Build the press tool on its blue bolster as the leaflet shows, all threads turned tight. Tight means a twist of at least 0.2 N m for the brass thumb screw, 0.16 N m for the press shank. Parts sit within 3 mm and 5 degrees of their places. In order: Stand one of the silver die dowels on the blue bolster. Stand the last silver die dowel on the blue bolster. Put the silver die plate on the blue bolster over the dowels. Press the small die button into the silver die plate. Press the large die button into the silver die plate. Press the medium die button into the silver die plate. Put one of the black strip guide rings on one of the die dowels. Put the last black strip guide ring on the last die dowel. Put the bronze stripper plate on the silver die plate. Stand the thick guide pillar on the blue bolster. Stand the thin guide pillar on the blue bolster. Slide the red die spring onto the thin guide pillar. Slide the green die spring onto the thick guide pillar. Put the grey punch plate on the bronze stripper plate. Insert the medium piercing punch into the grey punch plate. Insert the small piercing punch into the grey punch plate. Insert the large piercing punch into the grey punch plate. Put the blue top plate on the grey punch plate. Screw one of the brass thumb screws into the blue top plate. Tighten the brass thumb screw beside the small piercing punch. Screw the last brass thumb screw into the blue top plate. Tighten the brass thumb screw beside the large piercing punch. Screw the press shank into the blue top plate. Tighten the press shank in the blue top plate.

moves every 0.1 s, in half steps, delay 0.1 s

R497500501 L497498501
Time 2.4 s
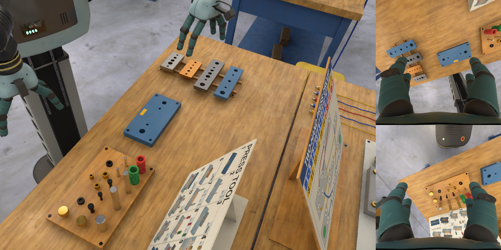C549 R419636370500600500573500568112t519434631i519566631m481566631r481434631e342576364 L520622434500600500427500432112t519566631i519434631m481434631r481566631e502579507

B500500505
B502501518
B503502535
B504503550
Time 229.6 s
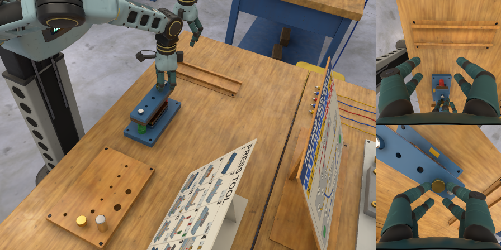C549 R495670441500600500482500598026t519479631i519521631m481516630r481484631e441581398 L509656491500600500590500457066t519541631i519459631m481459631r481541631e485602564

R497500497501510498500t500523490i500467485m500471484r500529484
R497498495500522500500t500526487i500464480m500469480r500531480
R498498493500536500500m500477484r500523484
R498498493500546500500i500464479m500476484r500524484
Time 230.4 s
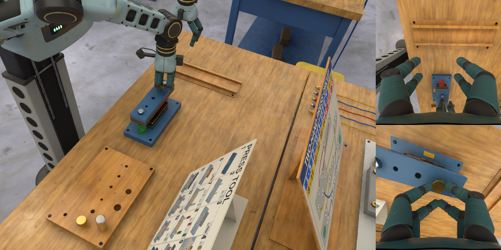C549 R495670439500600500515500599019t518483630i519518630m481505626r481495626e440579399 L509656491500600500590500457066t519541631i519459631m481459631r481541631e485602564

R495498494500530500500
hold
hold
hold
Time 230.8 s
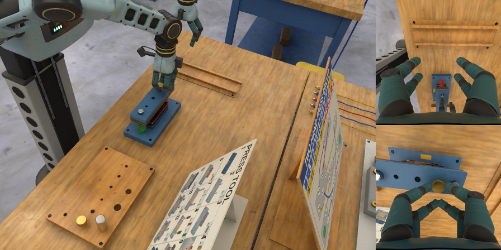C549 R495670439500600500530500595019t518483630i519518630m481505626r481495626e440578399 L509656491500600500590500457066t519541631i519459631m481459631r481541631e485602564

hold
Rt501519492i500472486m500482489r500518489
R498498499500500500500t500507498i500490497m500494497r500507497
Rt500499500i500501500m500501500r500499500
Rt500497500i500503500m500503500r500497500
Rt500495500i500505500m500504500r500495500
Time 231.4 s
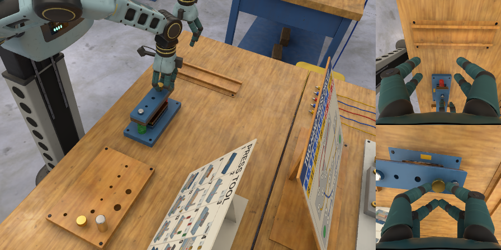C549 R495670438500600500531500595021t518482630i519519630m481506627r481494627e440578399 L509656491500600500590500457066t519541631i519459631m481459631r481541631e485602564

R496496499t501492500i500508500m500513502r500486502
R496486499i500506500m500515503r500485503
R496472499t501498500i500502500m500514503r500487503
R494454494500496500500m500509502r500492502
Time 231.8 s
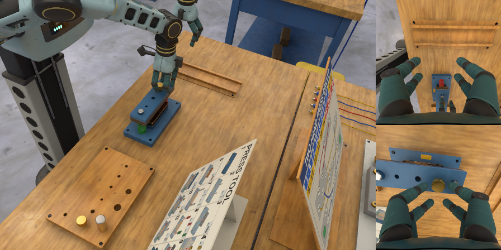C549 R495669438500600500531500595037t519473630i519526630m481519629r481481629e440578399 L509656491500600500590500457066t519541631i519459631m481459631r481541631e485602564

R488446484500490500500t500501501i500500501m500505502
R477460459500476500500r500497501
R466484435500460500500
R452502406500440500500m500501500
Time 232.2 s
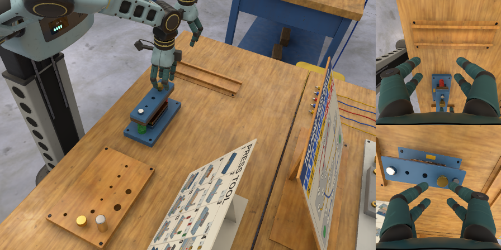C549 R493662435500600500524500597036t519474631i519526631m481525631r481475631e437574397 L509656491500600500590500457066t519541631i519459631m481459631r481541631e485602564

R442512384500426500500
R433516371500416500500
R429516365500412500500e426524381
R429518365499410502500e419544375
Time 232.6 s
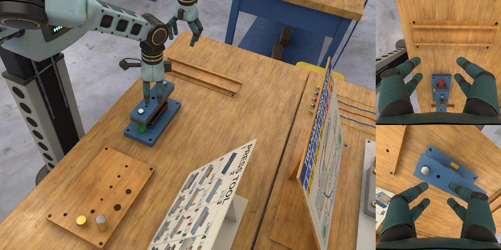C549 R485664418501600500486500599036t519474631i519526631m481526631r481475631e429574382 L509656491500600500590500457066t519541631i519459631m481459631r481541631e485602564

R429522365497412501500e411562376
R429528363497412501500e404576384
R429532363497412501500e396584397
R429534363497412501500e391584412
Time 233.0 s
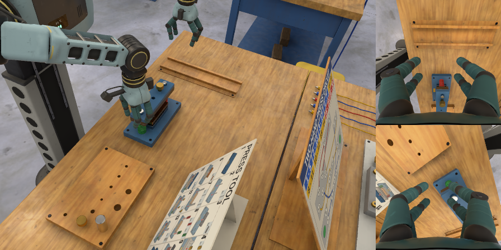C549 R475667397501600501442500581036t519474631i519526631m481526631r481475631e416581363 L509656491500600500590500457066t519541631i519459631m481459631r481541631e485602564

R429536363497412501500e390582428
R429538363497412501500e389574445
R429538363497412501500e393564461
R429538365498412499500e396564472
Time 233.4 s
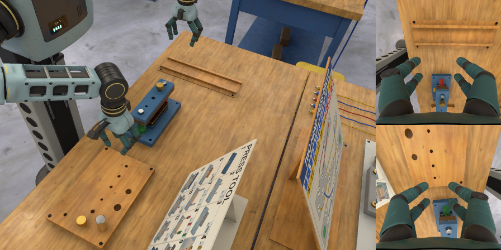C549 R465673376500600501411500546036t519474631i519526631m481526631r481475631e399594350 L509656491500600500590500457066t519541631i519459631m481459631r481541631e485602564

R429536365497412501500e399554481
R429536365497412501500
R429536365497414501500
R435534373497418501500
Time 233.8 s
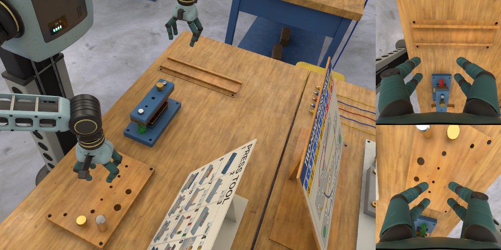C549 R455678355500600501400500501036t519474631i519526631m481526631r481475631e383603346 L509656491500600500590500457066t519541631i519459631m481459631r481541631e485602564

R439532385498426499500
R452524410498442499500
R465518437498458499500
R480512464
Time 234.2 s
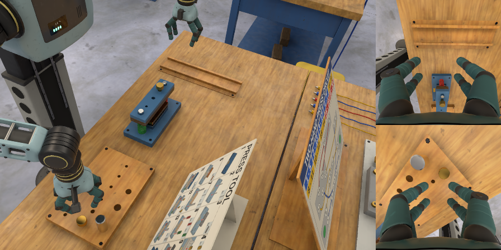C549 R447683338500600501407501464036t519474631i519526631m481526631r481475631e373607346 L509656491500600500590500457066t519541631i519459631m481459631r481541631e485602564

R489510482497488501500
hold
R498504499
hold
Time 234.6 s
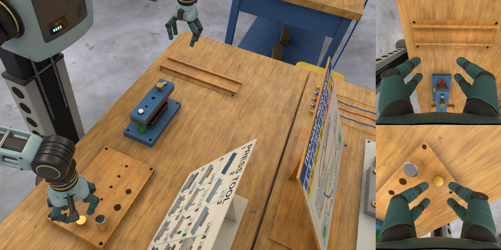C549 R445685335500600500410500457036t519474631i519526631m481526631r481475631e372608346 L509656491500600500590500457066t519541631i519459631m481459631r481541631e485602564

hold
R497500501
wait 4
R499498504
hold
hold
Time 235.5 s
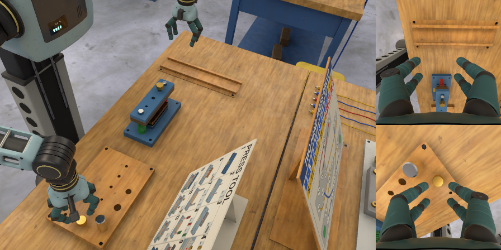C549 R445685335500600500410500457036t519474631i519526631m481526631r481475631e372608346 L509656491500600500590500457066t519541631i519459631m481459631r481541631e485602564

R499498502
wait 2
R499506502
R499516502
R499530502
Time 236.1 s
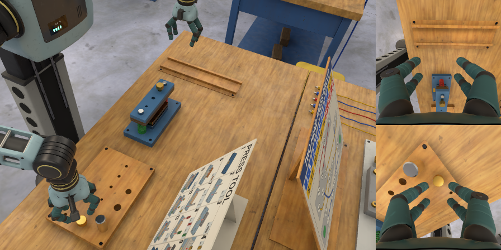C549 R445685335500600500410500457036t519474631i519526631m481526631r481475631e372608346 L509656491500600500590500457066t519541631i519459631m481459631r481541631e485602564

R497540501
R497536501
R497528501t500506500i500493500m500494500r500506500
Rt500503500i500497500m500498500r500502500
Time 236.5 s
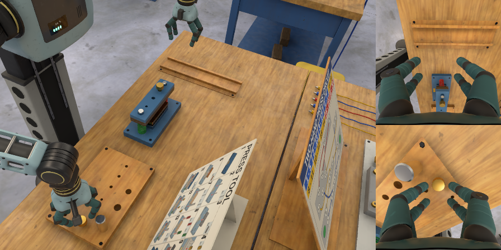C549 R445691335499600500410500457036t519474631i519526631m481526631r481475631e374609346 L509656491500600500590500457066t519541631i519459631m481459631r481541631e485602564

Rt500505498i500492498m500493498r500508498
Rt500506500i500494500m500495500r500505500
Rt500505500
Rt500498501i500501501m500497501r500503501
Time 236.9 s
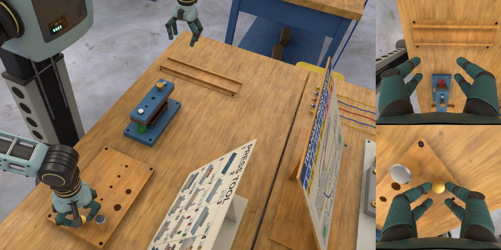C549 R445692335500600500410500457023t519481631i519520631m481520630r481481630e375609346 L509656491500600500590500457066t519541631i519459631m481459631r481541631e485602564

Ri500501500m500496501r500504501
Rt500502500i500497499m500499500r500501500
R499498502t500507498i500491497m500495498r500505498
R499488502t500510497i500486496m500491496r500509496
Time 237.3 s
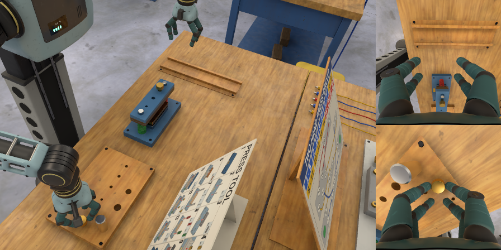C549 R445692335500600500410500457025t519479631i519520631m481517631r481484631e374609346 L509656491500600500590500457066t519541631i519459631m481459631r481541631e485602564

R499474502t500510497i500485495m500489496r500511496
R500450506500496500500m500492497
R503434511500488500500i500485495
R511434531500466500500
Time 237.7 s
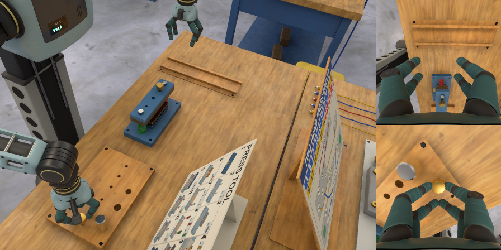C549 R445688335500600500410500456021t519482631i519519631m481508628r481494628e374609346 L509656491500600500590500457066t519541631i519459631m481459631r481541631e485602564

R522444551500444500500
R531456568500426500500
R537464578500414500500
R539470583500410500500
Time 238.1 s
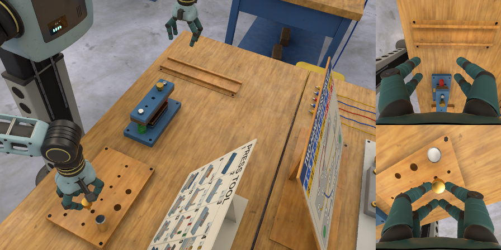C549 R449680343500600500427500432020t519482631i519518631m481508627r481494628e374607346 L509656491500600500590500457066t519541631i519459631m481459631r481541631e485602564

R539472585500406500500
R538472587500406500500
R538472587500406500500
R538472587500406500500e558478503
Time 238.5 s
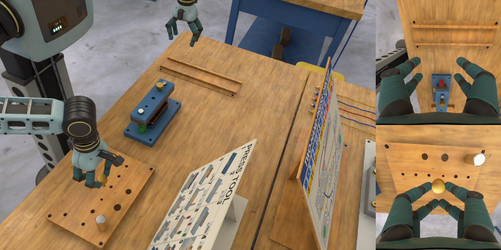C549 R455675356500600499468499405020t519482631i519518631m481508627r481494628e380605346 L509656491500600500590500457066t519541631i519459631m481459631r481541631e485602564

R538472587502404501500e557472505
R539472585503404499500
R539472585503406499500
R539472585501406498500
